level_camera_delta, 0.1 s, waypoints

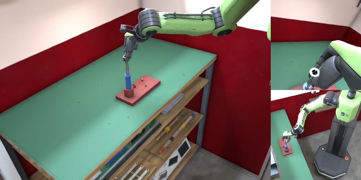R -60 464 889, -29 96 2, -19 -8 98, 9, tips 15 31 124, 15 66 125, 7 44 63, -10 42 56. Base. Camera 680, -3 58 81, 100 5 0

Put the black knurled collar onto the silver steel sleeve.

R500506499508478498491t502513497i502488497m500500500r500499502 B500500500
